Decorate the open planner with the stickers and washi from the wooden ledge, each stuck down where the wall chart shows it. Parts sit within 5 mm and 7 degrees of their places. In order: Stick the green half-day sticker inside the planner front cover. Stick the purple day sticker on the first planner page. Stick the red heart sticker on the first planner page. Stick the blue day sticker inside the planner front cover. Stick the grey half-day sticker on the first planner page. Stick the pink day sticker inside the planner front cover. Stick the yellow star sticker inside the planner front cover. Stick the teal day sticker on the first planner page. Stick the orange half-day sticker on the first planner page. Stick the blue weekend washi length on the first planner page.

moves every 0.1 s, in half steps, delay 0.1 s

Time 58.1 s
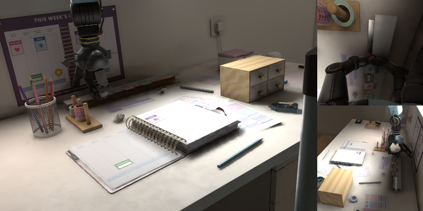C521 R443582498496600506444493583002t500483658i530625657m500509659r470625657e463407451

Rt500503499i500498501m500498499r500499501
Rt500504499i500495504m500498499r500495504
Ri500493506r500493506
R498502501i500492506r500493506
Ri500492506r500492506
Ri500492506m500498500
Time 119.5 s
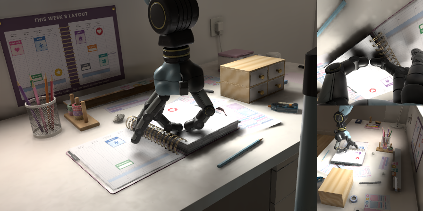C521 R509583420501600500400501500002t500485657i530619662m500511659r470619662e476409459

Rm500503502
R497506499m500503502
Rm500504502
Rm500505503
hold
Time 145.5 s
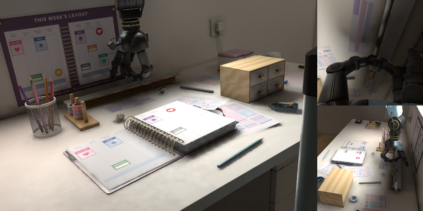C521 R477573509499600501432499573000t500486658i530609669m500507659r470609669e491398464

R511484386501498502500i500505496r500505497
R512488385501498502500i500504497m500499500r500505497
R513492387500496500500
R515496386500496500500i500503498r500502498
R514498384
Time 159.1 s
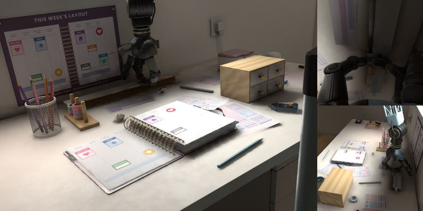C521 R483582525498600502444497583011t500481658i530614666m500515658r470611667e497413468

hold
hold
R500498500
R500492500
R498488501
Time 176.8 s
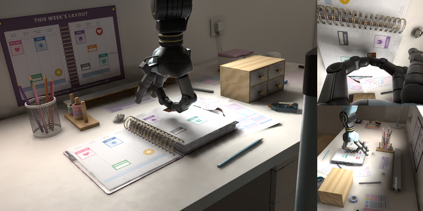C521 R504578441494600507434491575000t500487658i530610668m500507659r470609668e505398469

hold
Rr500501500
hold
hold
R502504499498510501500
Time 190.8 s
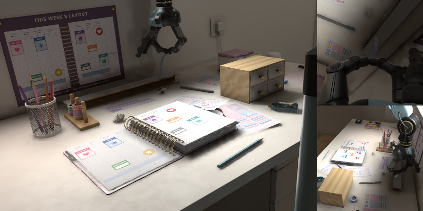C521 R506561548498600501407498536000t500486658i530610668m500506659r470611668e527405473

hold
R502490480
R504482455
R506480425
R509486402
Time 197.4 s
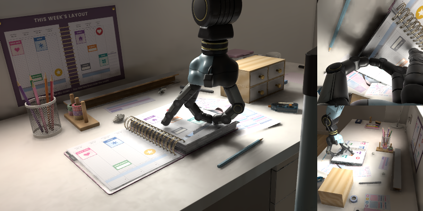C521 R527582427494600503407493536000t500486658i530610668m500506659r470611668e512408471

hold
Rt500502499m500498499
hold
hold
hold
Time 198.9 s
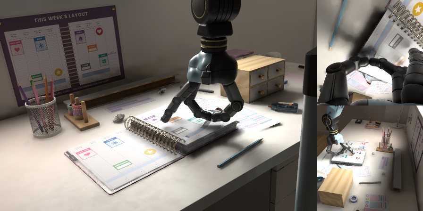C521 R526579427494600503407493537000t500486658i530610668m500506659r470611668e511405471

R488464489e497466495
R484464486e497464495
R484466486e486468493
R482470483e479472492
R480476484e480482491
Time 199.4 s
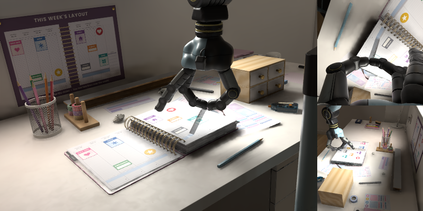C521 R522569423494600503407493537000t500486658i530610668m500506659r470611668e508396469

R483482485e480484494
R490490492e488492496
Re499498498
R500500500
hold
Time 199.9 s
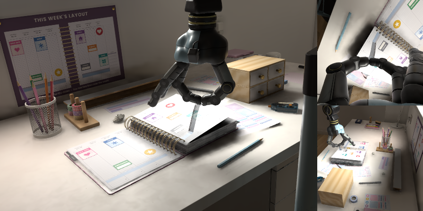C521 R520567421494600503407493537000t500486658i530610668m500506659r470611668e506394468

hold
hold
hold
hold
hold
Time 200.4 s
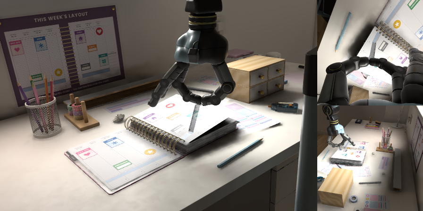C521 R520567421494600503407493537000t500486658i530610668m500506659r470611668e506394468

R500496500
R500494500
R500494500
R500494500
Rt500501499
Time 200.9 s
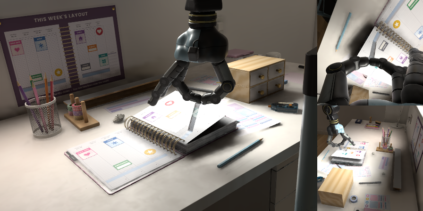C521 R520566421494600503407493537000t500486658i530610668m500506659r470611668e506393468

R500498500
hold
hold
hold
hold
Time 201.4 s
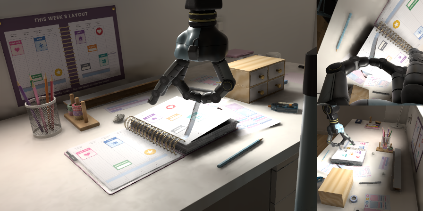C521 R520565421494600503407493537000t500486658i530610668m500506659r470611668e506393468

hold
hold
Rt500502499
hold
hold
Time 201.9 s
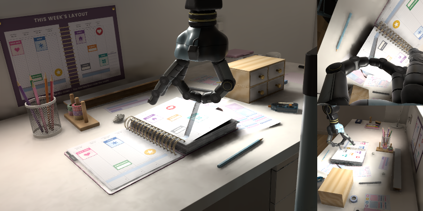C521 R520565421494600503407493537000t500486658i530610668m500506659r470611668e506393468

hold
hold
R499496498
R499492498
R496490498
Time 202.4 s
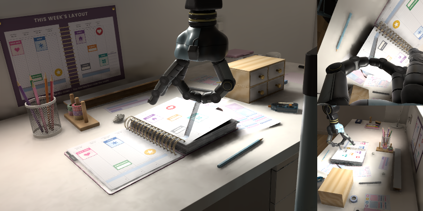C521 R520565421494600503407493537000t500486658i530610668m500506659r470611668e506392467

R498490497
R499494498
hold
hold
R500496500
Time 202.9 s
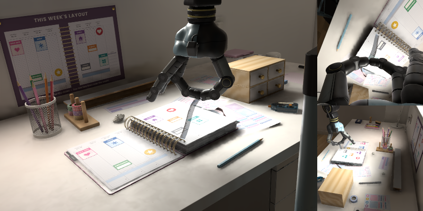C521 R519563421494600503407493537000t500486658i530610668m500506659r470611668e505390467

R499492498
R499490498
R499490498
hold
hold
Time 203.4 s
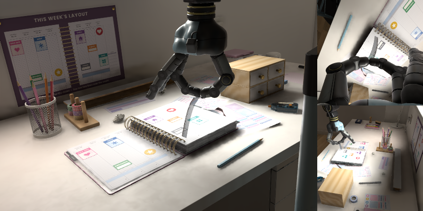C521 R519561421494600503407493537000t500486658i530610668m500506659r470611668e505388466

hold
R498500501500504500500
R497502502500508500500
R497504502500508500500
R499506503500506500500
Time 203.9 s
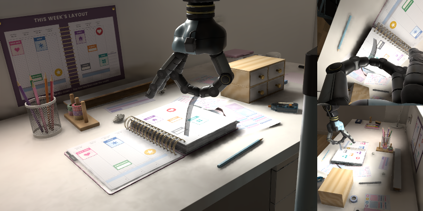C521 R519561421494600503409493540000t500486658i530610668m500506659r470611668e506389467

R506510506500504500500
R513512509
R518516513
R520520516
R522524517
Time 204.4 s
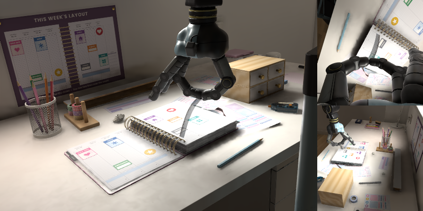C521 R521565423494600503410493542000t500486658i530610668m500506659r470611668e510392468

R521526515
R518530513
R515532512
R513534509
R510534508
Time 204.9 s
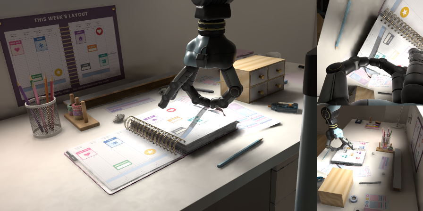C521 R526573427494600503410493542000t500486658i530610668m500506659r470611668e515399471

R508532505
R508528505
R507524503
R504520502
R500512500
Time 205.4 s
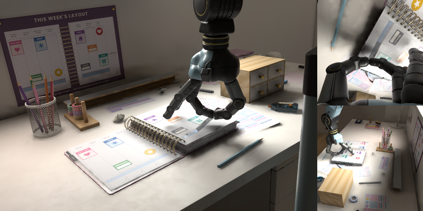C521 R528581428494600503410493542000t500486658i530610668m500506659r470611668e516406472

R500506500
hold
hold
hold
hold
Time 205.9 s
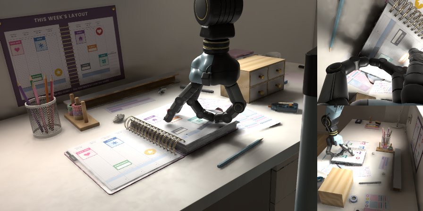C521 R528582428494600503410493542000t500486658i530610668m500506659r470611668e516407472

R500500500500502500500
R501500502
R503500501500504500500
R501500502t500501500i500504497m500499500r500503498
Ri500510493m500504501r500510493
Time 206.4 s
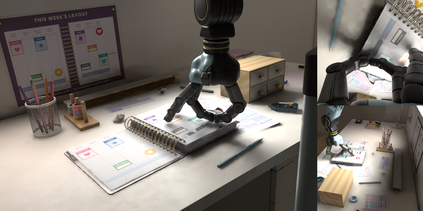C521 R528582429494600503411493544000t500486657i530611668m500506659r470611668e517407472

Rt500499500i500513490m500506501r500513490
Ri500511491r500511491
R500500500
Rm500503500r500504496
hold
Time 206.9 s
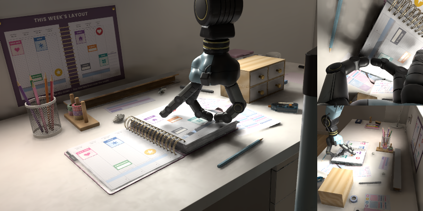C521 R528582429494600503411493544002t500486658i530624658m500511660r470622660e517407472

R498502501i500501499m500502501
R498504501495500492500r500504496
R497504502492500484500t500500501m500500501
R497502502494500487500
R497504499i500502498
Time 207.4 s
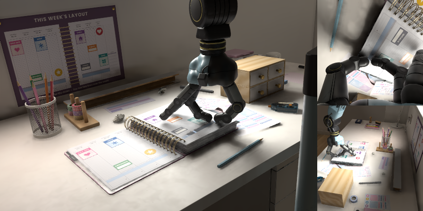C521 R528582429501600500410501544004t500485658i530623658m500512660r470622660e507407470

R502508499
R500510500t500501499
Rr500505495
Rr500506495
hold
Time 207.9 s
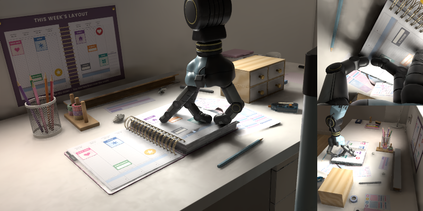C521 R528583429501600500410501544003t500485658i530623658m500512659r470623659e507408470

Rt500501500i500503497m500501502r500503497
Rr500499501
hold
Ri500503496
Rt500497500m500506502
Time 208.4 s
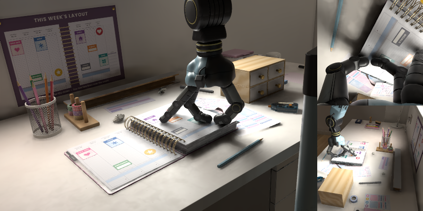C521 R528583429501600499410502544003t500485658i530623658m500512659r470626656e507408470

R500504500t500494501i500504496m500510503
Rt500493501m500511503
R503502498t500492501i500505495m500511503
R507502496t500492501i500505495m500510503
R510502496t500492501i500505495m500508503
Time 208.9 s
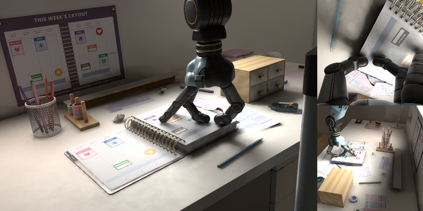C521 R528583429501600499410501544014t500481657i530624658m500519659r470625657e507408470

Rt500495501i500503497
R503504501t500499501i500502498
Rt500502500i500501499m500502503
Rt500502500i500500499m500504502
R500502500t500504499i500499501m500497499r500499501
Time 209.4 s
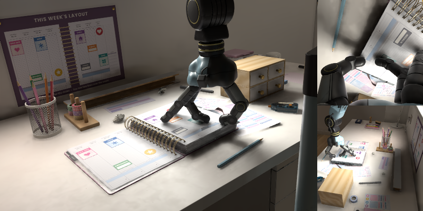C521 R529583428501600499410501544022t500477658i530624658m500523660r470625657e508408470

R502496499501500502500t500505498i500496503m500493497r500495504
R502490499t500506497i500493506m500490496r500492507
R502492499501500502500i500491507r500492506
R500496500t500504499i500492506m500495499r500492506
Rt500497503i500507493m500504504r500506494
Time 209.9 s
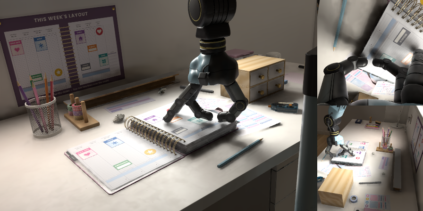C521 R529582428500600500410500544007t500483655i530616665m500514656r470617664e510407471

Rt500496503i500506495m500505504
Rt500496502i500511491
Rr500504497
R498500497500504500500i500503497
R490500492501516502500
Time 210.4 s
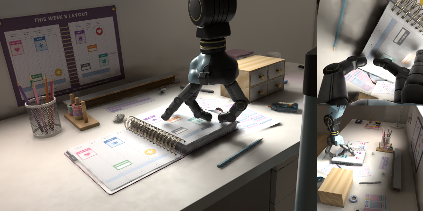C521 R529582428500600500410500544015t500480658i530625657m500518660r470625656e510407471

R482500487501528502500
R480500484501532502500
R480500484501530502500
R480500484502530503500
R480498484502532503500
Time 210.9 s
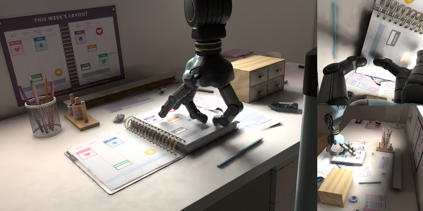C521 R525582425499600501424498565015t500480658i530625657m500518660r470625657e514408471

R480498484501532502500e527506504
R481500486501526502500e519506504
R487506491501514502500e508512502
R492508495e498510501
R496508498e503510501
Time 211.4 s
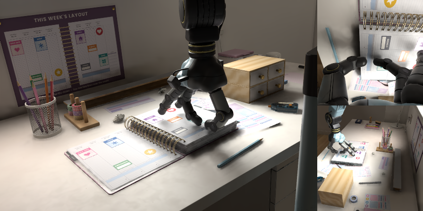C521 R520582421498600503440497580015t500480658i530625657m500518660r470625657e517410472

R499506498e500508500
Re502508499
R500502500
hold
Rt500499501
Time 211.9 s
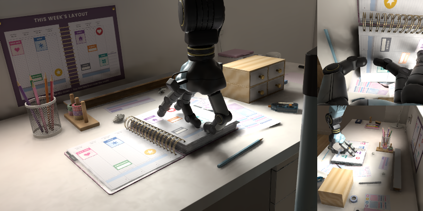C521 R520583421498600503440497580015t500480657i530625657m500518660r470625657e517411472

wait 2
R498502501t500498501
R498502504
R496502505t500498502
R496502505
R494502506
R494502506t500500501
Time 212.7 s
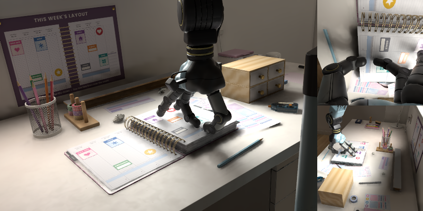C521 R520583422498600502440497580016t500478658i530625657m500518660r470625657e516410472

hold
hold
Rt500501501
hold
R499502503
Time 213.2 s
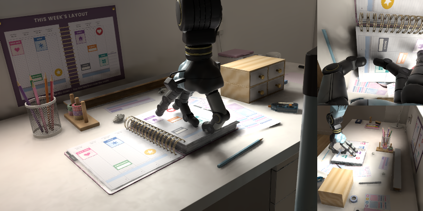C521 R519583422498600502440497580016t500479658i530625657m500518660r470625657e516410472

hold
R499502506
R497502507
R496502505
R496502505t500501500
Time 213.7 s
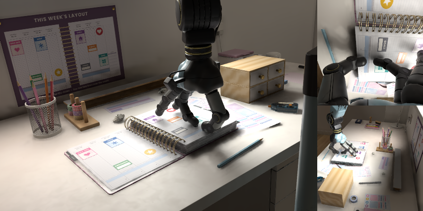C521 R519583423498600502440497580016t500478659i530625657m500518660r470625657e515409472

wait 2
Rt500502499
hold
Rt500503499
R498502504
R498500504
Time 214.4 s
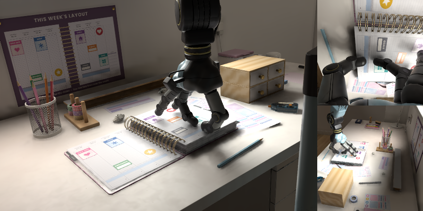C521 R519583423498600502440497580016t500478658i530625657m500518660r470625657e515409472

R496500505t500503499
hold
hold
hold
R500498500504500502500
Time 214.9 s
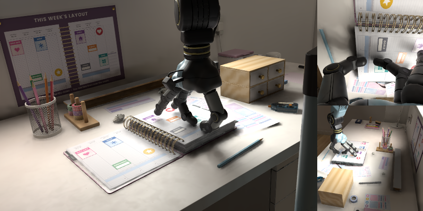C521 R518583424498600503440497580015t500479658i530625657m500518660r470625657e515409472

R500498500505500504500t500503499m500498500
R502498499505500504500t500506499m500495500
R502500499
R503500498m500495500
R502500496t500505499m500495500
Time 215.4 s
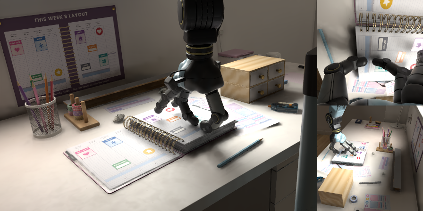C521 R518582423495600506440493579008t500482658i530625657m500514660r470625657e518410472

R505500492t500504500m500495500
R506500494m500495500
Rt500504500m500496500
R502498499t500505499
R502496499t500501499m500498499
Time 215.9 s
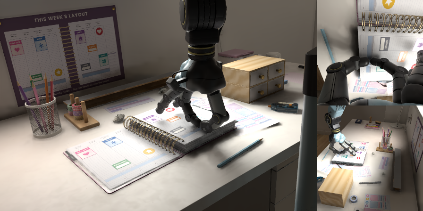C521 R519582422495600506440493579000t500486659i530625657m500510661r470625657e519411472

R500492500t500502498i500497503m500495497r500497503
R501490502t500502498i500496504m500494497r500494505
R503490501t500503498i500494505r500493506
Ri500492506
Ri500492506r500495504
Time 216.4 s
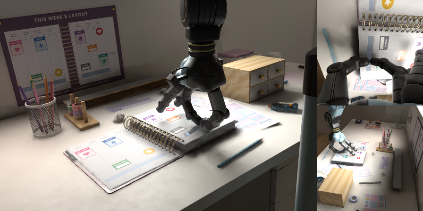C521 R520580422495600506440493579000t500486659i530620661m500510661r470619662e519409472

hold
Ri500495504r500497502
R500498500
R503488501i500497502r500498501
R507478503r500497502
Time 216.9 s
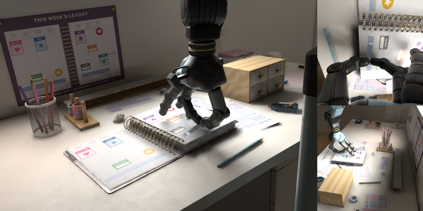C521 R520580423495600506440493579000t500486659i530612667m500510661r470614665e519408472

R509476506
R509480506
R509482506
R505484504
R504486502
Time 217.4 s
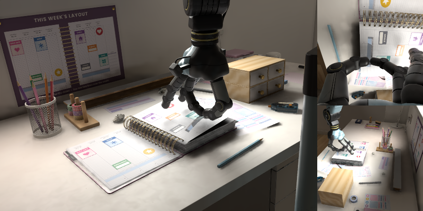C521 R522574424495600506440493579000t500486659i530610668m500510661r470612667e522401472

R501488502
hold
hold
hold
R500506500496500498500t500504497i500498501m500493496r500497502
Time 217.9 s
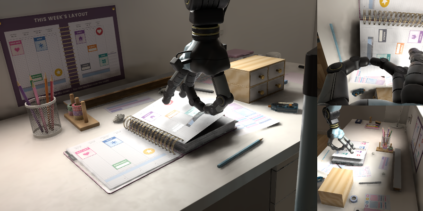C521 R522572424496600506440493579000t500486659i530610668m500510661r470611667e522400472

R498510501493500497500i500495503r500495503
R498514501492500495500i500493504r500494504
R500512500492500495500i500493504r500494504
R500512500492500495500r500494503
R498510501492500495500i500497502r500496502
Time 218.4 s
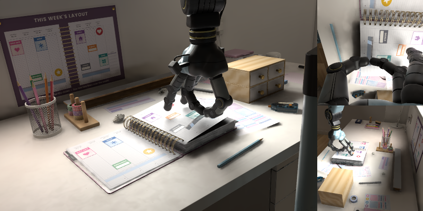C521 R522575424499600500439499580000t500486659i530603672m500509661r470605671e517401471

R497508499492500495500
R497508499493500497500i500498501r500498501
R498508501493500497500
hold
R500504500496500498500
